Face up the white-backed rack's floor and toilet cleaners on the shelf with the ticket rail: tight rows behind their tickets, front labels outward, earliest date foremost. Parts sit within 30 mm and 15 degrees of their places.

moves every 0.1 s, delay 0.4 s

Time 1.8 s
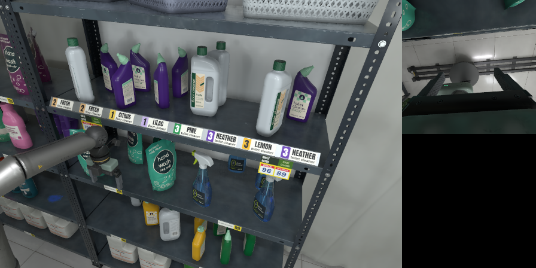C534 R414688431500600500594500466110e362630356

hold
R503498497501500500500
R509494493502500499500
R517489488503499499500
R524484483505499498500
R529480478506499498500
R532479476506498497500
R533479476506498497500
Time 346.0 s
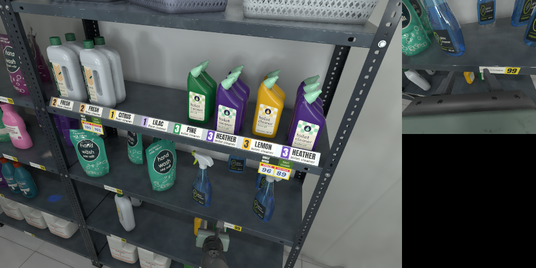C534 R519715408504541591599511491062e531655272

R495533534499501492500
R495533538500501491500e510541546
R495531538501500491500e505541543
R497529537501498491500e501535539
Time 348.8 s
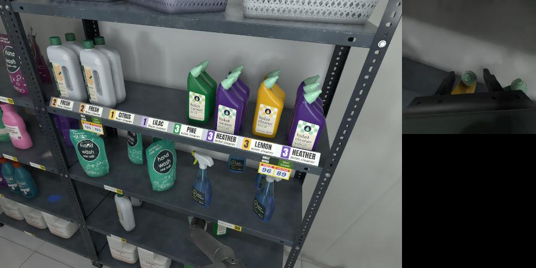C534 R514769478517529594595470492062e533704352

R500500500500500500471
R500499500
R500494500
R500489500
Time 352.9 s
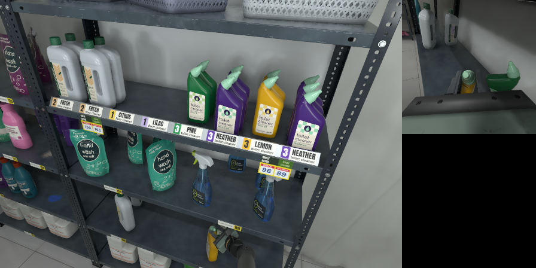C534 R524769444443529577571469564029e535718318

hold
hold
R499498500
R498496500
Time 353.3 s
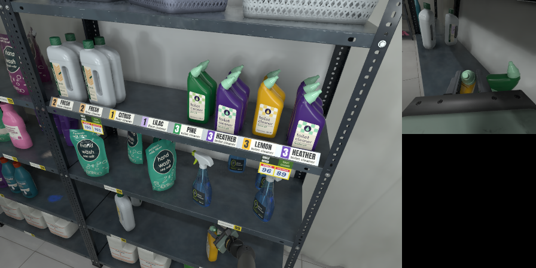C534 R524769444443529577571469564047e534718318

R501495497e505489498
R506495490e508484496
R510494485e506486490
R513493482e503491486
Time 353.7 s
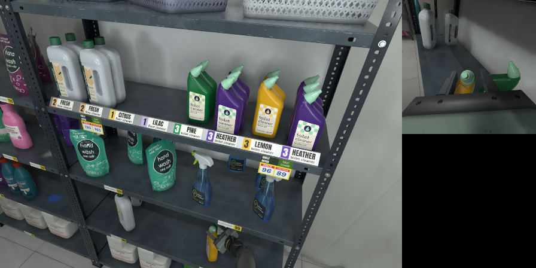C534 R524769444443529577571469564051e535718318

R512492482497501499500
R508492485492504499500
R505492489489507499500
R503494491487510500500
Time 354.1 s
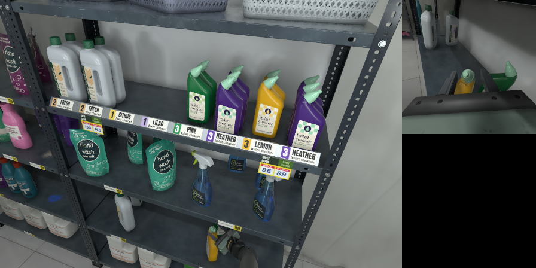C534 R526767440443529577571469564051e537712316

R501496494486513501500
R500497496487514501500
R498498498489514502500
R498499499489514502500
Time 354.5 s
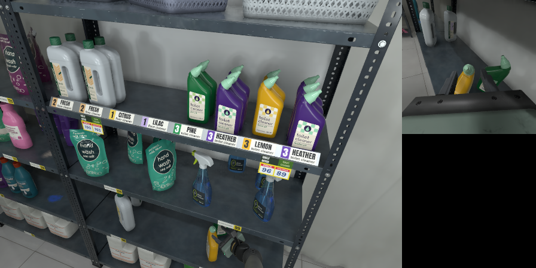C534 R531763433448538577574475562051e540702309

R498499499490515503500
R497499499491515503500
R496500500492516503500
R496500501493516503500
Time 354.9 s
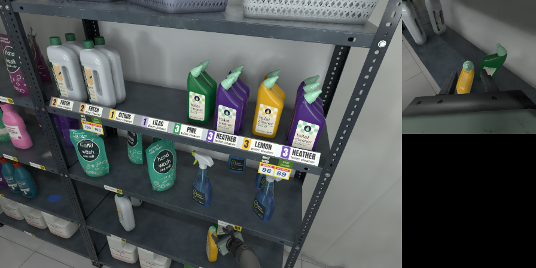C534 R531762431464552577586487549051e544685309

R497500500494516504500
R496500501494517504500
R496501501495517504500
R496500501496517504500
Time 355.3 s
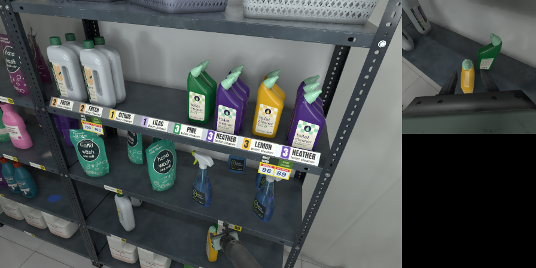C534 R529761431480562576596496528051e544669316

R496500501497518505500
R495500502498518504500
R495500501499517504500e500503507
R495500501500517504500e501508505
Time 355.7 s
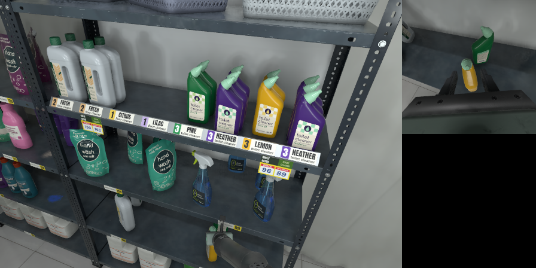C534 R528762431496568573600504502051e543659324

R495500502501518504500
R495499503502518503500
R495500502503518503500
R495500501504518502500
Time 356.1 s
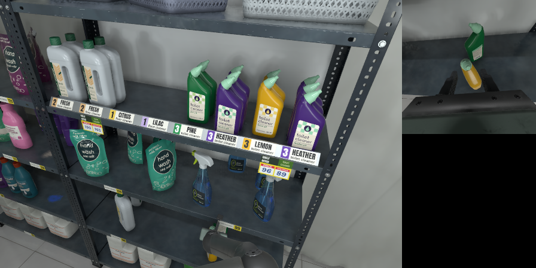C534 R526762432511571570596510475051e542657330

R495500502505517501500e502527504
R494500502506517501500
R494500502508517501500
R494501502509516500500
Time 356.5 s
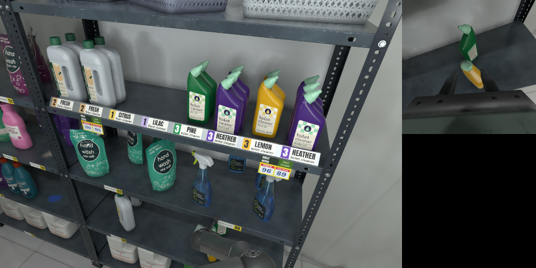C534 R523761432526570566585516449051e542663333

R495502501509516499500e497535508
R495502501510515497500e495538509
R495502500512514496511
R495503500512513496500
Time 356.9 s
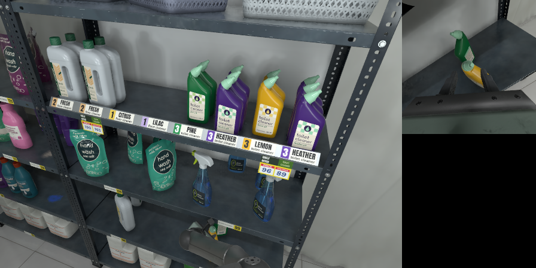C534 R521761433542565563568524431051e543675335

R495503499513512495500
R495504499514510493500
R495504499514509493500
R495505498514507493500
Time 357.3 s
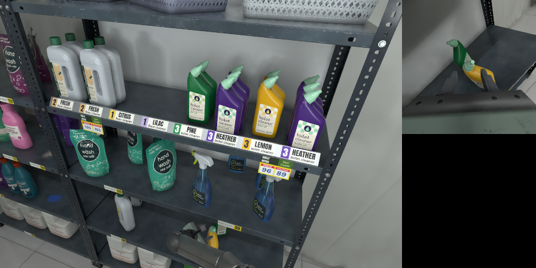C534 R519762433558553561551535421056e541691339

R496504498512505493500e490515514
R497503499509504495500e493506516
R499502499506502497500
hold
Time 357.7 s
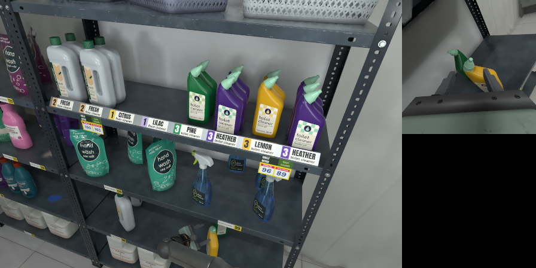C534 R516764433572535560541548422062e536704344

R500500500
hold
hold
R508500505500501500500
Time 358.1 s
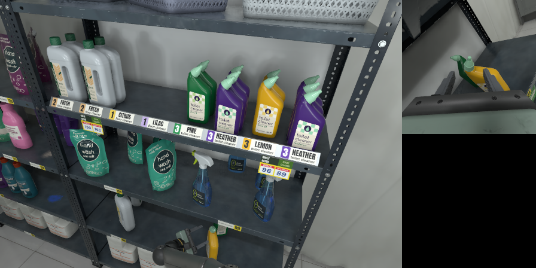C534 R515765432577521560541556428062e532709349

R516501510
R521503514
R524504516
R521505515
R515505512
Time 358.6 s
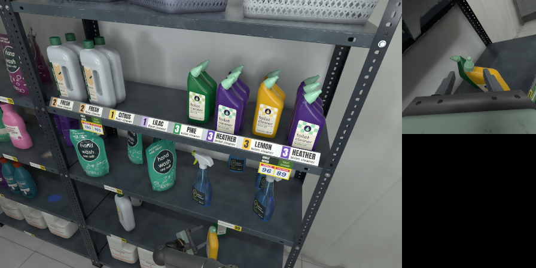C534 R517765433578520559541556428062e533709349

R508505508
R503504505
R501502502
hold
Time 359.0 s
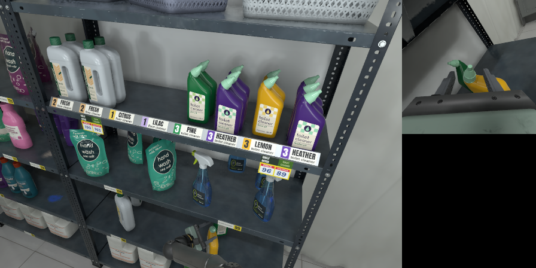C534 R526767440578520559540556428062e533706350

R500500499500500500460
R500500500500500500460
R500500500500500500460
R500500500500500500490
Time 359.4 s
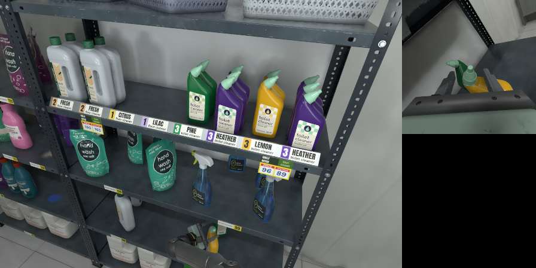C534 R528769443578520559540556428062e532707351

R500499500500500500490
R500494500500500500490
R500489500
R500491500
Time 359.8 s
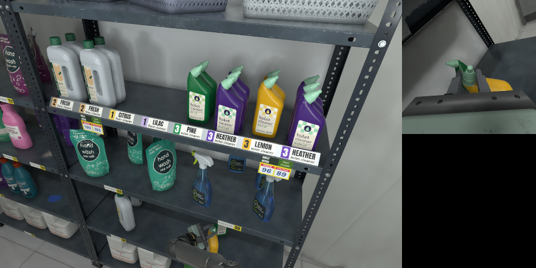C534 R528769442578520559540556428029e532707351

R500495500
hold
hold
hold
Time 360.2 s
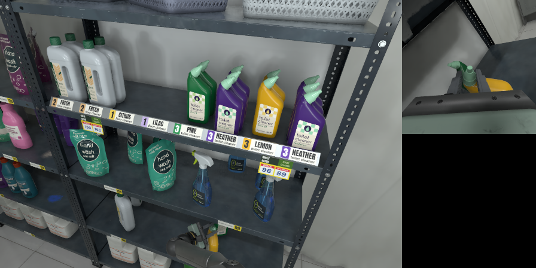C534 R528766442578521559540556428029e533705351

R503495493500501500500
R505489486500502500500
R509482477499503499500e509490480
R512477469500504499500
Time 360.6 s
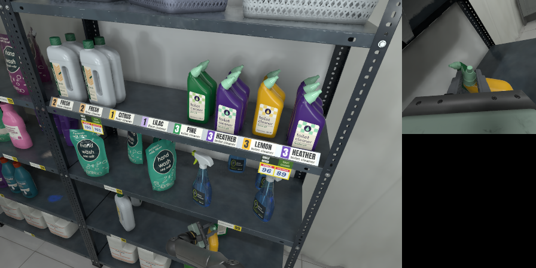C534 R528766442578520559540556428029e533705351

R514472462500504500500
R515470460500505500500
R515469461500505499500
R515470463500505499500
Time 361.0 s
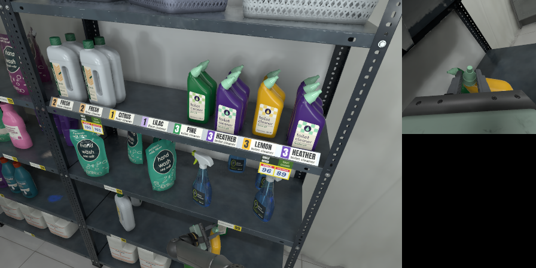C534 R531760435580521556538556426029e536702346

R516469464500505499500e506477464
R517468465500504499500
R518466466500504500500
R518464467500504500500
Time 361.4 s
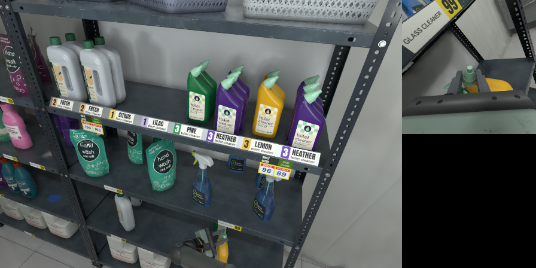C534 R539747417583521551533556424029e542691332

R519463470500504499500e496466462
R520462474500503499500e493466461
R521461478
R522459480
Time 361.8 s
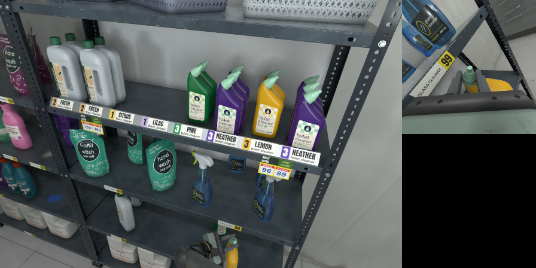C534 R547733402587521545527556422029e545679315

R522457484500498500500e479456465
R522454487500497500500e475456463
R519452488500495499500e470455464
R514450490500492499500e464454465
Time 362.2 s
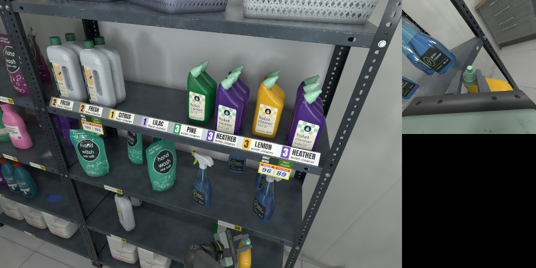C534 R556716391588521543525556421029e542662298

R510448492500490499500e459456466
R507448494500488499500e455461469
R505448496500487499500e454467471
R504447497500485499500e456474474
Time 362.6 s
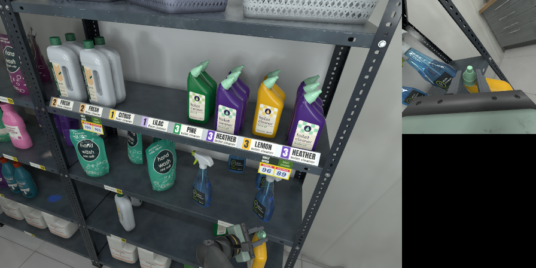C534 R566695386585521548530556423029e531642281

R504447500500483499500e461480479
R505448501500483499500e468485484
R505449502500482500500e476490490
R503450503500481500500
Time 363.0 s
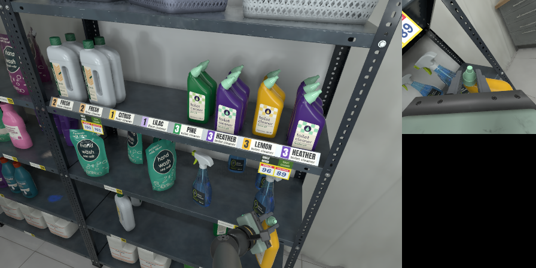C534 R568672384575521563544556430029e512624267

R501451503500481499500
R499450503500482499500
R496451502500483499500
R493452502501485500500
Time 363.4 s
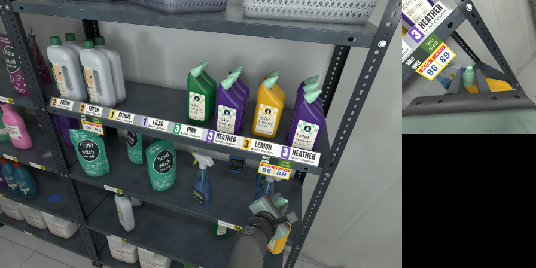C534 R570649384555522581561556444029e498616259

R490451502501487500500
R488450503501489499500
R487449503501491499500
R487448503501493499500
